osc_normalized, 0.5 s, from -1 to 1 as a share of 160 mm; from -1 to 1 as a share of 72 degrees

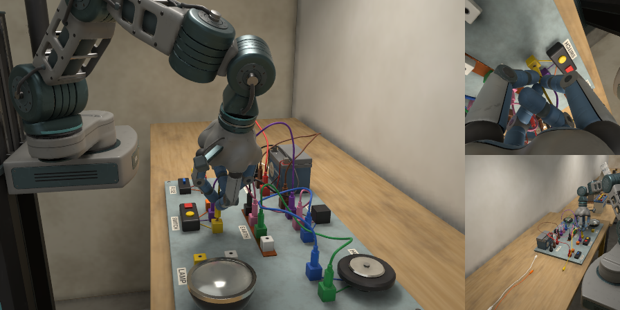R 343 -344 940, -13 36 -92, -11 92 37, 0, tips 0 -20 157, 9 0 157, 0 -23 109, -9 0 157. Base. Camera 250 -1026 1247, 16 93 -32, 99 -17 1

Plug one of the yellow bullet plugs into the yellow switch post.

[-0.024, -0.022, -0.043, 0.050, -0.040, -0.009, 1.00, 0.000, 0.000, 0.000, 0.000, 0.000, 0.000, 0.000, 0.000, 0.000, 0.000, 0.000, 0.000, 0.000, 0.000, 0.000]
